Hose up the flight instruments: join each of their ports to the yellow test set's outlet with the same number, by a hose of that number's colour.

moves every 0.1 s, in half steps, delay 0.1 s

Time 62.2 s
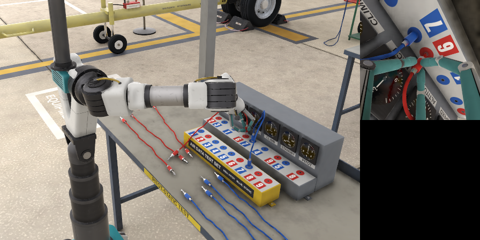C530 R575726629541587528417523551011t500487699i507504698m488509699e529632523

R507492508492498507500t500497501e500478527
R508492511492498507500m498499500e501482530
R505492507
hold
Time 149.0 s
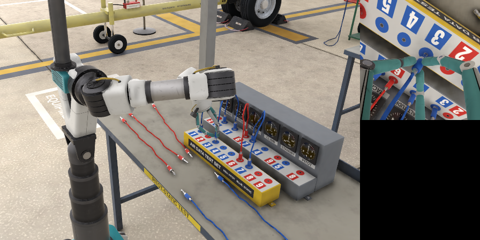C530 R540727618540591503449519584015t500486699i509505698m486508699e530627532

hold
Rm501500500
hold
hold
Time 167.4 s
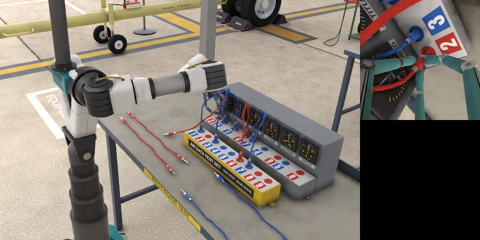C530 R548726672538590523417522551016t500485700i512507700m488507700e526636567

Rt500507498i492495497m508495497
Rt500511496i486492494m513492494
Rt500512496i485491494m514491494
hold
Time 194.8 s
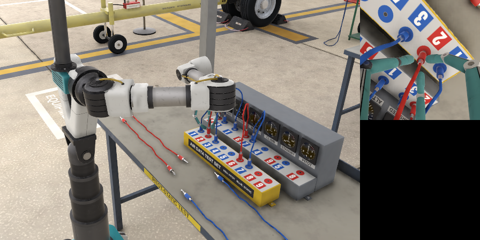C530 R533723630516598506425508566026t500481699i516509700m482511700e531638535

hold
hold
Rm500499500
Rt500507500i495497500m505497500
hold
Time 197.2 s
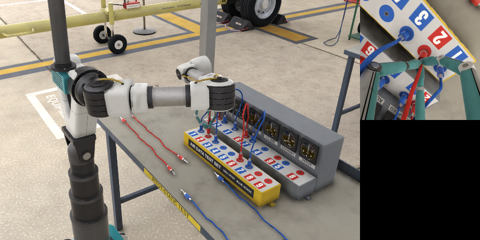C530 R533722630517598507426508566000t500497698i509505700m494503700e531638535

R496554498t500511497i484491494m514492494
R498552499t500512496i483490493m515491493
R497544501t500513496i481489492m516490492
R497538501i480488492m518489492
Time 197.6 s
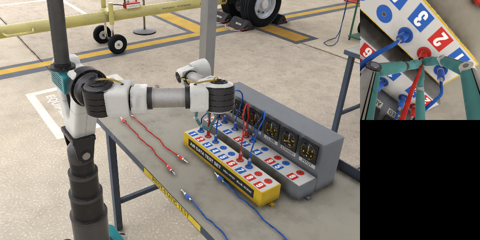C530 R533725630518598507426509566000t500497698i509506699m494504699e531640535

R497526501t500514496i479487492m519489491
R497520501t500516495i477487491m520488490e500500496
R497518501t500517494i476486489m522487489
Rt500518494i475485489m523486488
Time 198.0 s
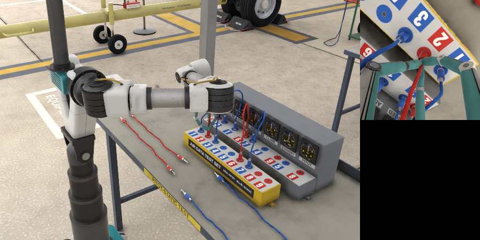C530 R533725630517598507426509566000t500497697i509505699m494504699e531639536

Rt500519493i473484488m524486487
Rt500520493i472484487m525485487
Rt500521492i471483486m527484486
R496522500t500522491i470482485m528483484
R496532500t500523491i468481484m529483484
R496544500t500524490i467480483m530482483
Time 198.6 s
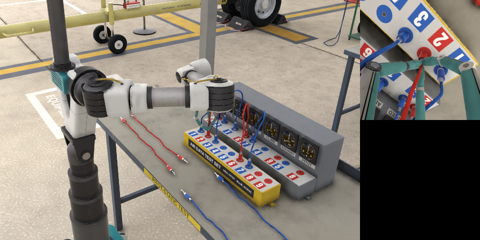C530 R533725630517598507426509566000t500498697i509506699m495504699e531639536

R496548500i466480483m531481482
Rt500525489i465479481m533481481
R497534501t500526489i464478481m534480480
R497520501t500527488i463478480m535479479
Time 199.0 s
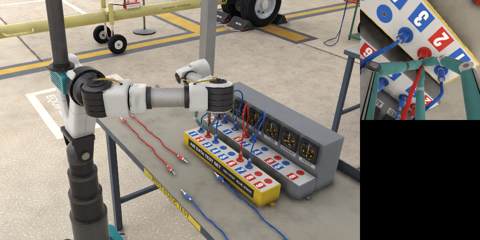C530 R533725630518598507426509566000t500498697i509506698m495504699e531640536

R497518501t500528488i462477479m536479478
Rt500529487i460477478m537478477
R496518500t500530486i459476477m538478476
hold
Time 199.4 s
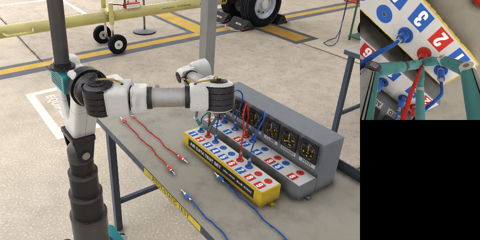C530 R533725630517598507426509566000t500498697i508505699m495503699e531639536

hold
R496510500t500526488i463478480m534480479
R496502500t500510496i480488491m518490490
Rt500491501i500499499m497501498
R496500500t500485503i507504501m490506501
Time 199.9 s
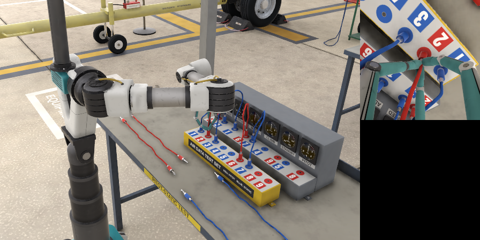C530 R533725630517598506426508566000t500497697i509505699m495503699e531639535

Rt500483503i508505501m488507501
Rt500488502i507505501m488507502
R497490501t500497500i503502500m492504501
R497484501t500502500i499500500m495503501
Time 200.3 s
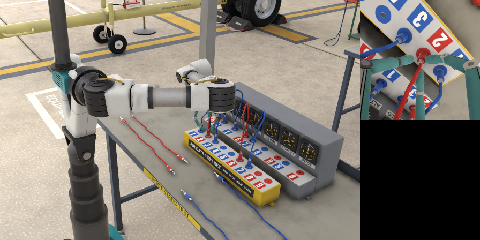C530 R533726630516598506425508566025t500480700i516509699m484509699e531639535

R497480501i499499500
R497482501t500502500m499500500
R497486501m500499500
Rm501499500
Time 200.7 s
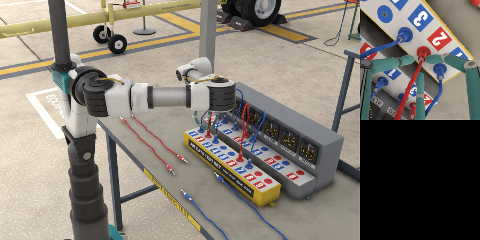C530 R533723630516598506425508566027t500482700i516509699m481512700e531638535

Rm502499500
Rm502499500
hold
Rm501499500
Rt500506500i496498500m505497500
R497500501
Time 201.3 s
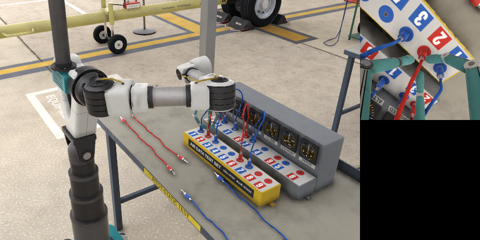C530 R533723630516598506426508566024t500482700i516509699m483510700e531638535

Rt500506500i496498500m505497500
Rt500506500i496498500m505497500
Rt500506500i496498500m505497500
Rt500506500i496498500m505497500
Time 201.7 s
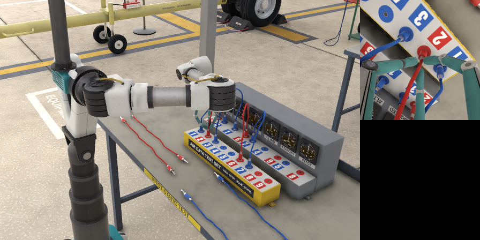C530 R533723630516598506426508566011t500490700i511507699m489506700e531638535

Rt500506500i496497500m505497500
Rt500506500i496497500m505497500
R497502501t500507499i495496499m506497499
R497508501t500503499i494495499m507496499
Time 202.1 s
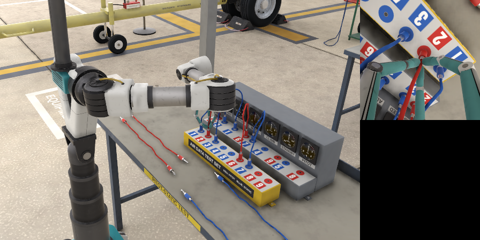C530 R533723630516598506426508566003t500494701i509506701m494503701e531638535

R497518501i493495499
R496530500t500510496i491493496m510494496
R498542499t500523490i476486488m525487487
R498554499t500534483i462478477m538479476
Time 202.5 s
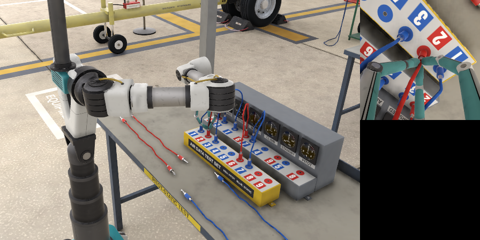C530 R533724630517598507426508566002t500494701i508505700m495502701e531639535

R498556499t500537481i458476475m542478473
R498554499t500533484i463480480m537481479
R498546499t500527489i470484486m531485485
R499530497t500522492i476487491m525488490e500504500
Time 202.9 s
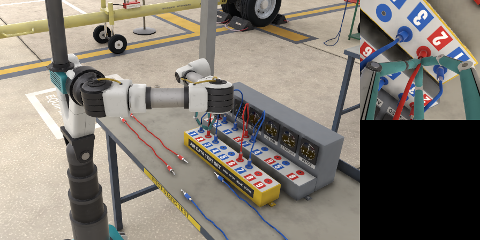C530 R533725630518598508426509566000t500495699i508503698m495500698e531640535

R498522499t500517495i483491495m518492494
Rt500511497i489495498m511496497
hold
hold
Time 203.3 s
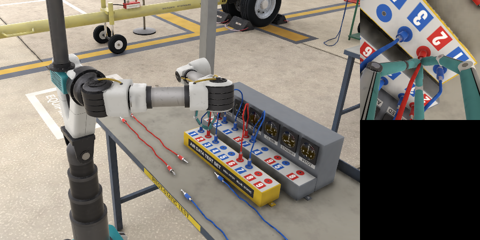C530 R533725630517598507426508566000t500495700i508504698m495502700e531639536

hold
R496512498
R496504498t500505498i493497499m506497497
R498502499t500495499i501502500m497503499
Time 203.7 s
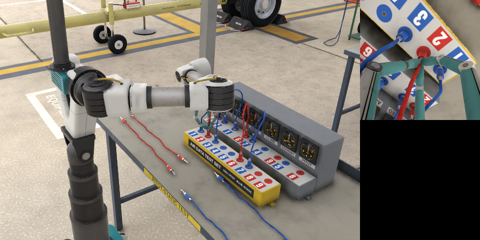C530 R533724630517598507426508566000t500495700i508504698m495502700e531639536

Rt500488500i507505501m490506500
Rt500487500i508506502m488507501
R498500499m489506501
R496490500t500497500i502501500m493504500
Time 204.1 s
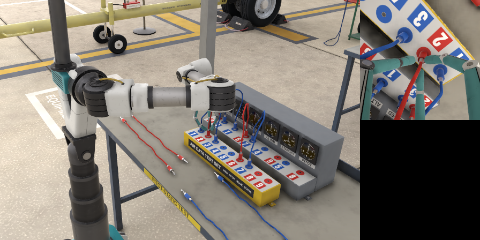C530 R533725630516599506425508566022t500482700i515509699m486508700e531639535

R496486500
R497486501t500501500
R497486501m499500500
hold
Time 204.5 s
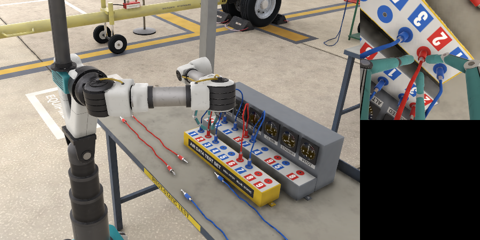C530 R533724630516598506425508566026t500482700i516509699m481511699e531638535

Rm500499500
Rm501499500
Rm502499500
Rm502499500
hold
Rt500505500i496498500m504498500
R497502501m504498500
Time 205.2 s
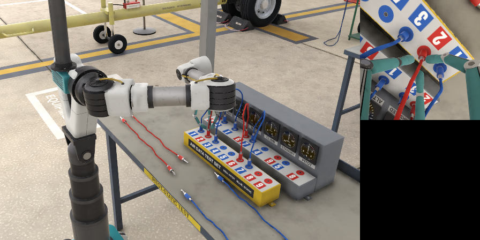C530 R533723630516598506426508566024t500482700i516509699m484509699e531638535

Rt500505500m504498500
Rt500505500i496498500m504498500
Rt500505500i496498500m504498500
R497500501t500505500m504498500
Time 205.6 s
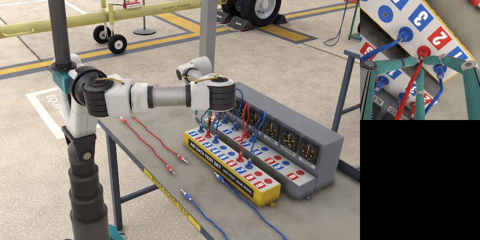C530 R533723630516598506426508566013t500488700i511507699m488507699e531638535

Rt500505500i496498500m504498500
Rt500505500i496498500m504498500
R497502501t500506500i496497500m504498500
R497504501t500506499i495496499m504498500
